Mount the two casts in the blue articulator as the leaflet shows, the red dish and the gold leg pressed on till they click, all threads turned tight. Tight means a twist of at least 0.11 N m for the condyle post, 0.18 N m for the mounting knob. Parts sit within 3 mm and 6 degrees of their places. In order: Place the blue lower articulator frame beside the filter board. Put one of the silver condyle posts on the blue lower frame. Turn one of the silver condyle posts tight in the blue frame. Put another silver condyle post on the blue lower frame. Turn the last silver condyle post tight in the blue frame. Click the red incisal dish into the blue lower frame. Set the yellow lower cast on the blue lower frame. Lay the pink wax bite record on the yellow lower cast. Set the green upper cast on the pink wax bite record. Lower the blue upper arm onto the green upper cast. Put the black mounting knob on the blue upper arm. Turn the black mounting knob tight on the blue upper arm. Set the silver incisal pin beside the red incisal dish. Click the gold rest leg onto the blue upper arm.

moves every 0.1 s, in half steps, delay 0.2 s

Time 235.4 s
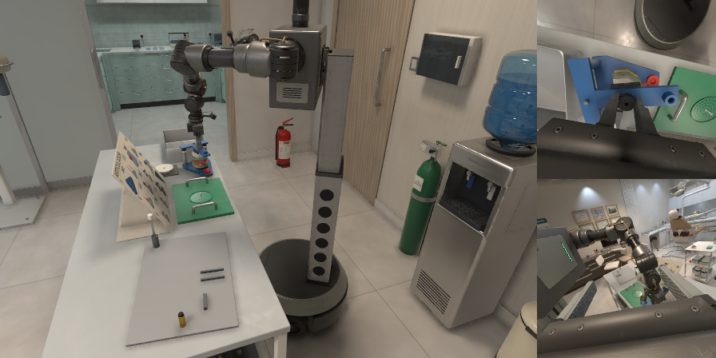C529 R451559662480508402402502520110e525580735 L418656607500600500527500404027e426546561

hold
hold
hold
hold
hold
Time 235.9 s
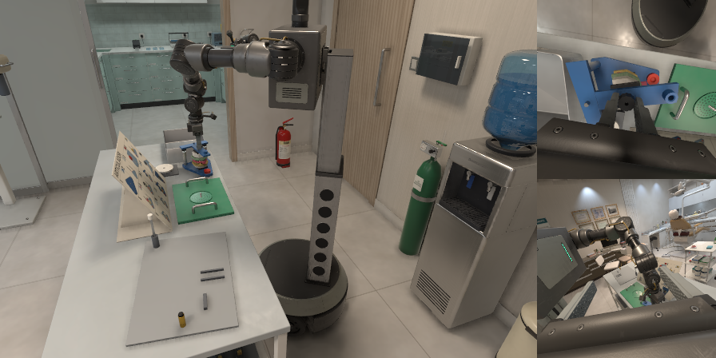C529 R450559662480508402402502520110e525580735 L418656607500600500525500403027e426546561

hold
L500500498500502500511
hold
L500500498500500500500
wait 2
L500500500
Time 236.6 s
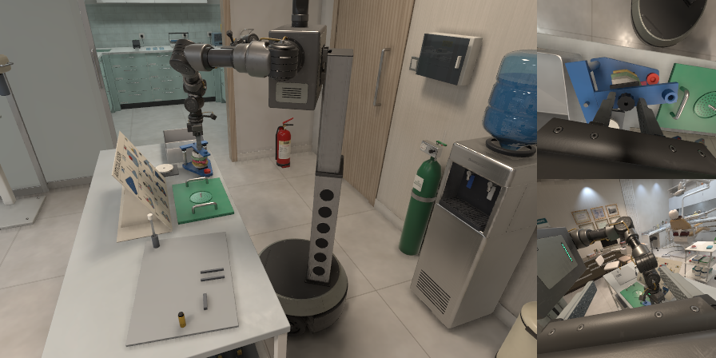C529 R450559662480508402402502520110e525580735 L418656607500600500524500403038e426546561

L500500500500476500500
L500500500500436500500
L498500500500404500500
L500500500500390500500
L500500500500390500500
L500500500500388500500
